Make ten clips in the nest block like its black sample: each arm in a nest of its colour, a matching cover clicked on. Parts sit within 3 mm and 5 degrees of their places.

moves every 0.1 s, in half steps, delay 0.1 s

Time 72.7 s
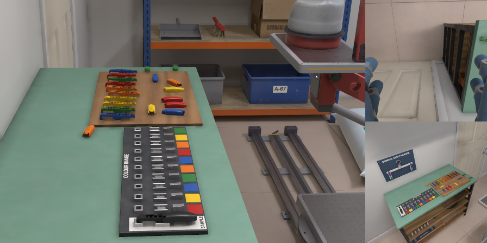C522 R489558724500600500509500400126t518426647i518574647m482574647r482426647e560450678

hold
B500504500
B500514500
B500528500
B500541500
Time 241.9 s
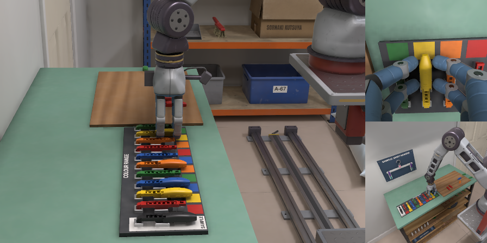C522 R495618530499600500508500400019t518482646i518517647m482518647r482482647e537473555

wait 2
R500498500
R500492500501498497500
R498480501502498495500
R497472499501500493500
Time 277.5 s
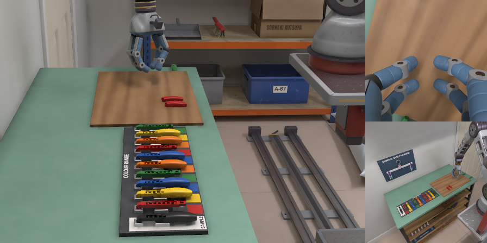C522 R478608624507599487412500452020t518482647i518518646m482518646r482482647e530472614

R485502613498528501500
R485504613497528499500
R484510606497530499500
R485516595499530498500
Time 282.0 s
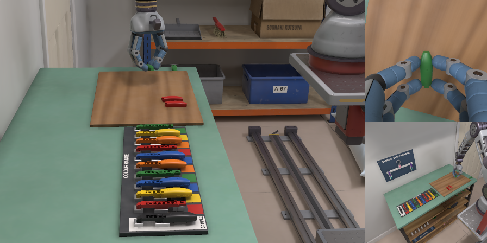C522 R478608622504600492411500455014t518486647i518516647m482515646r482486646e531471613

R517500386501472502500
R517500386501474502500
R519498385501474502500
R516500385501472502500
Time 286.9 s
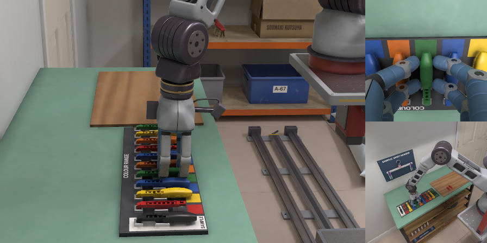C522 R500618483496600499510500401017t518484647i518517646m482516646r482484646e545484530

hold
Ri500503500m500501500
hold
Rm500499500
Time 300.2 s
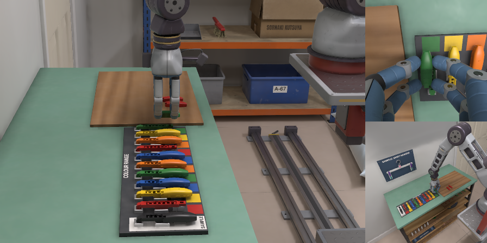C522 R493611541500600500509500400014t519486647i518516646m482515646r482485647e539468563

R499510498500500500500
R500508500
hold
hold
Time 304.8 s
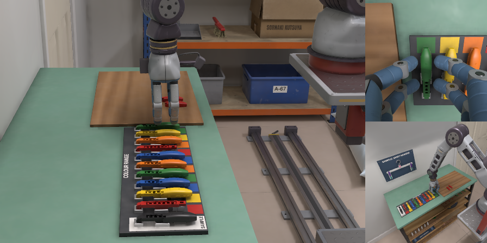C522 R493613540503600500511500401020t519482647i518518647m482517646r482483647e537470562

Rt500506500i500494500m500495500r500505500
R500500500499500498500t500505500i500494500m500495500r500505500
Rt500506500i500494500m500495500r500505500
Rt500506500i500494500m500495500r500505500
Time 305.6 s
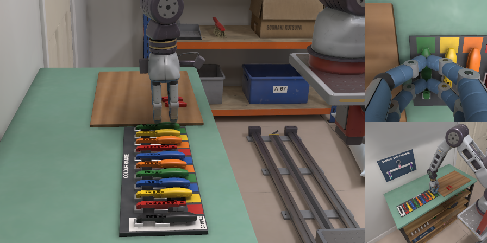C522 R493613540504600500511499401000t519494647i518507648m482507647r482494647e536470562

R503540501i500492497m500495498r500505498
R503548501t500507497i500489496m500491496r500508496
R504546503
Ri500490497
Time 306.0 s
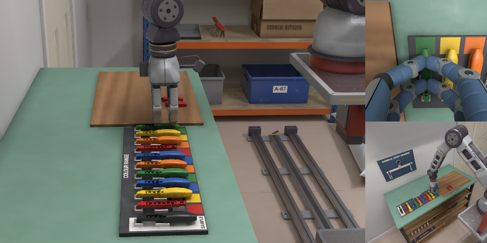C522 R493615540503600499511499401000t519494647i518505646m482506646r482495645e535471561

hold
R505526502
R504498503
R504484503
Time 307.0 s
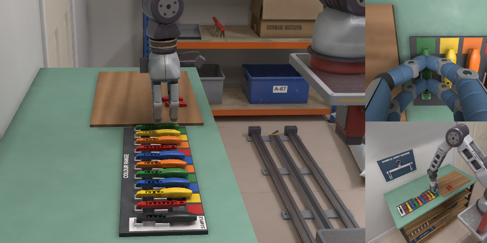C522 R494613540504600500511499401000t519494647i518506648m482507647r482494647e537470562

Rt500508496i500488495m500491496r500510496
Rt500504498i500495498m500497499r500503499
Rt500503498
Ri500495497m500497498r500503498
Rm500496498r500504498
R499496503t500503498i500496497m500497498r500503498
R498488510t500497499i500503499m500503499r500497499
R501482524501498502500t500489499i500511500m500510500r500490500
R502482544t500487500i500513501m500512501r500487501
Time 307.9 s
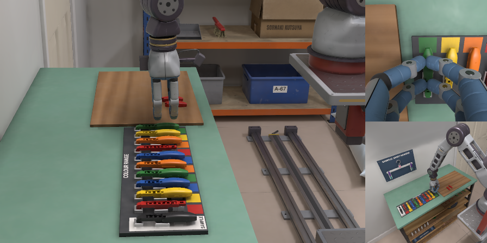C522 R493611541504600500511499401000t519492646i518508646m482508646r482493646e537469563

R501486564501498502500t500491500i500510501m500509501r500490501
R500492585501498502500i500505500
R502494597m500501500
R503498604501498502500
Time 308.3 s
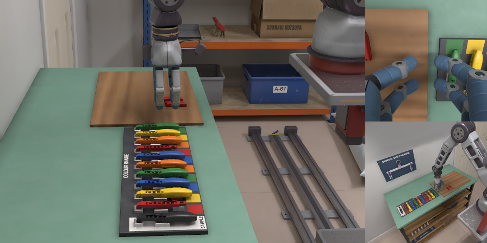C522 R494608555502600500513500401022t519481646i518519647m482519647r482481647e539465570

R501502605499498503500t500501500i500499500
R501504605i500499500r500501500
R503510599501498502500m500499500
R502516584
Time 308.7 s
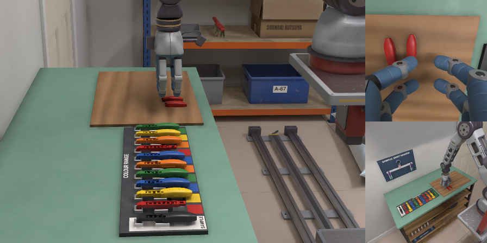C522 R494609577501600499514499401021t519482646i518519647m482519647r482481647e538463582

R502520566501496502500
R501520547
R502516530
hold
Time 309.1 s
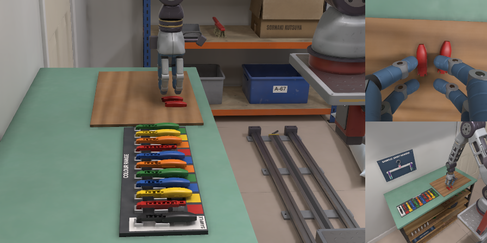C522 R494613589500600500516500401021t519482646i518518647m482518647r482482647e536464591

hold
hold
R500510500
R501520502500502500500
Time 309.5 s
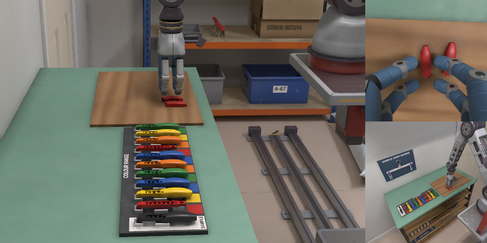C522 R494613590500600500516500401021t519482646i518518647m482518647r482482647e535465592

R501524502
R500520500
R500516500
R500514500
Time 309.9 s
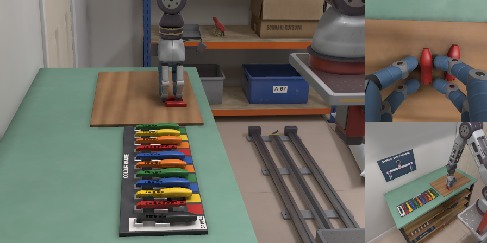C522 R494618590500600500515500401021t519482646i518518647m482518647r482482647e532468592

R500508500
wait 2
R500502500i500498500m500498500r500502500
R500504500t500504501i500495500m500495500r500505500
Rr500505500
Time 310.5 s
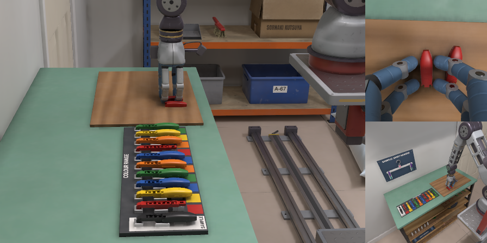C522 R494619590500600500515500401020t519482646i518518647m482517647r482482647e531469592

Rt500505500i500495500m500495500r500505500
Rt500502499i500497499m500497499r500503499
R500504500t500504498i500493497m500494497r500506497
R500496500
R500484500i500495498
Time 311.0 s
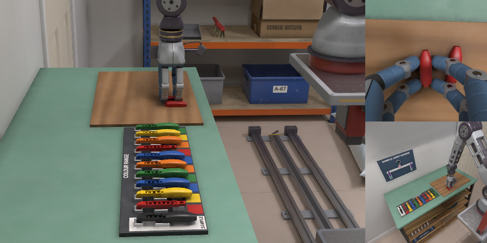C522 R494619590500600500515500401015t519484647i518515647m482514647r482485647e531469592

R500470500
R500466500
R500476500
hold
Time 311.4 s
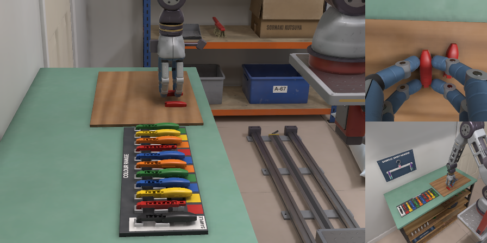C522 R494614590500600500515500401014t519485647i518515646m482514646r482485646e534466592

hold
hold
R501488484
R503476465
R504474433
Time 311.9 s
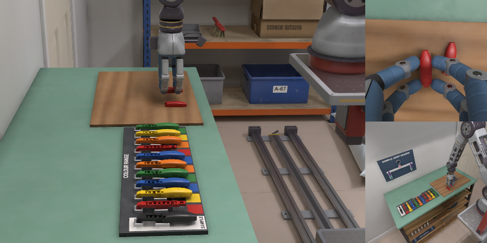C522 R494612589500600500515500401014t519485647i518515646m482514646r482485646e536464591

R503484409500502500500
R505492390
R506496387500502500500
R505500386500502500500
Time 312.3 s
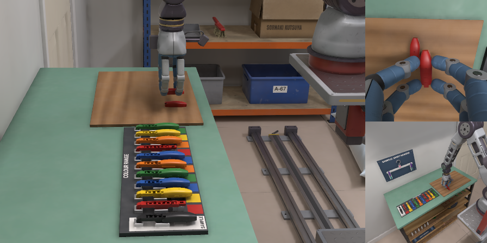C522 R495609572500600500514500401014t519485647i518515646m482514646r482485646e539462581

R504500384
R506500383
R507500385497502499500
R507500385
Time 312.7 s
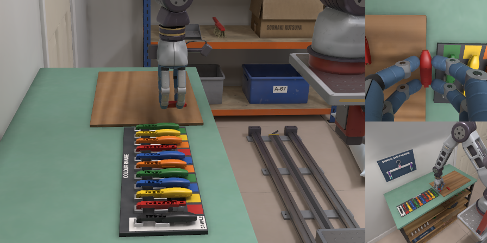C522 R496608549500600501513501401014t519485647i518515646m482514646r482485646e541464567

R505500386498502501500
R506502383500502500500
R504500384
R505500386
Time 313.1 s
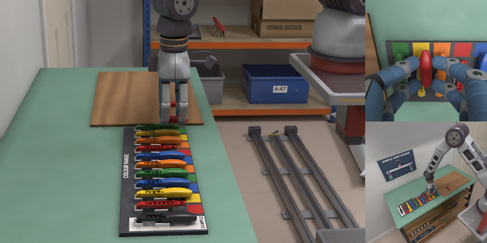C522 R498608525500600501512501401014t519485647i518515646m482514646r482485646e543468555

R505500386498502501500
R505502386
R504500384498502501500
R505500386
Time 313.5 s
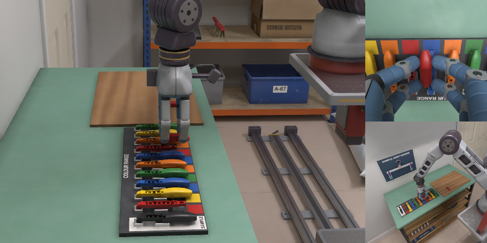C522 R499609502500600501510501401014t519485647i518515646m482514646r482485646e545474542

R507500385499502498500
R507500385
R505502386500502500500
R505506390498502501500
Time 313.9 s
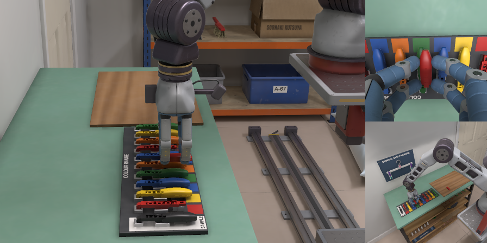C522 R501609478501600501509501400014t519485647i518515646m482514646r482485646e547482530

R504512402498502501500
R504514424
R503516447
R500516473
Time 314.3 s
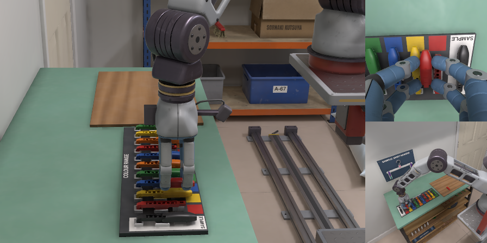C522 R502611458500600501508501400014t519485647i518515646m482514646r482485646e548493520

R500516491
R500512500
R500508500
hold
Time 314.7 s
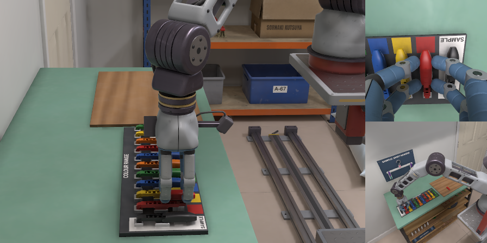C522 R502613455500600500508500400014t519485647i518515646m482514646r482485646e548497518

R500502500
hold
hold
R500502500
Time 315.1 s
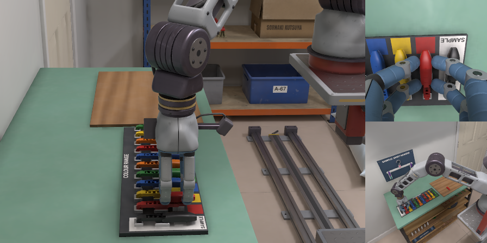C522 R502614455500600500508500400014t519485647i518515646m482514646r482485646e548497518

R500504500
R500510500
R500512500
R500514500
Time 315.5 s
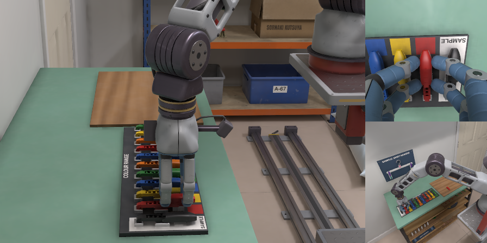C522 R502615455500600500508500400014t519485647i518515646m482514646r482485646e547498517

R500514500
hold
R500504500
hold
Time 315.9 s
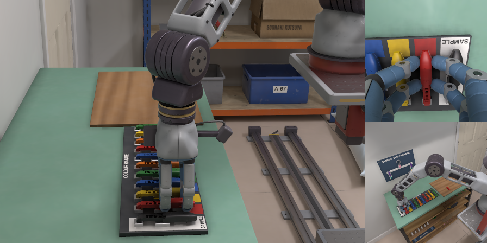C522 R502617455500600500508500400014t519485646i518515646m482514646r482485646e547499517

hold
Rm500496499r500503499
Rt500501500i500498500m500499500r500501500
Rt500499500i500501500m500501500r500499500
hold
Rt500499500i500501500m500501500r500499500
Rt500499500i500501500m500501500r500499500
Rt500499500i500501500m500501500r500499500
hold
Rt500499500i500501500m500501500r500499500
Ri500501500m500502500
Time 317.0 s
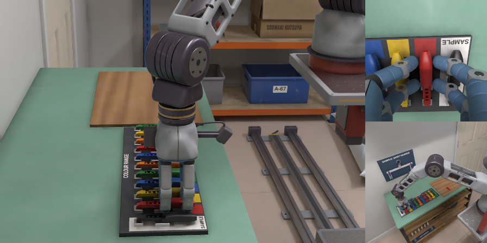C522 R502618455500600500508500400020t519482647i518518647m482517646r482483646e547499517

hold
Rm500501500
R500498500
R500492500
R498480501500502496500
R497470499501502493500r500499500
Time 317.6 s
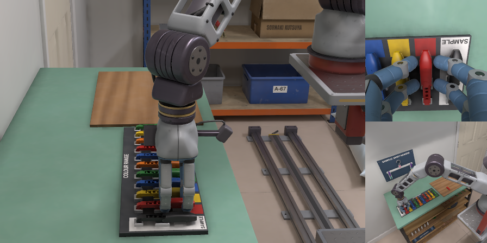C522 R502617455500600500508500400020t519482647i518518647m482518646r482482646e547499517

R497478499501500493500
hold
hold
hold
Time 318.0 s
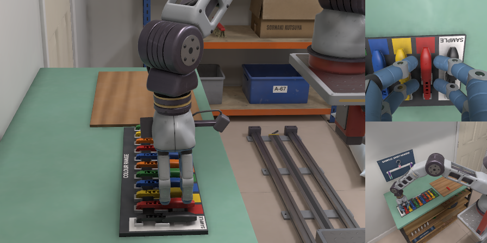C522 R502613455504600501508500400020t519482647i518518647m482518646r482482646e546498518

Rt500502500i500498500m500499500r500501500
Rt500505500i500495500m500496500r500504500
Rt500505500
Rt500505500i500495500m500496500r500504500
Rt500505500i500495500m500496500r500505500
Rt500505500i500495500m500496500
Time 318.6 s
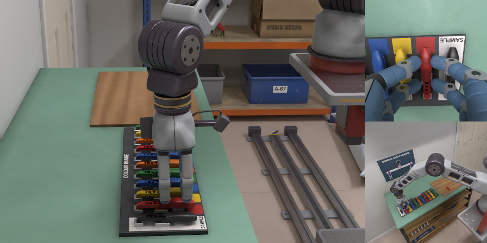C522 R502613455504600501508500400010t519487647i518513647m482514646r482485646e546498518

Rt500505500i500495500m500496500r500505500
Rt500505500i500495500m500495500r500505500
Rt500504500i500495500m500495500r500505500
R500506500m500495500r500505500
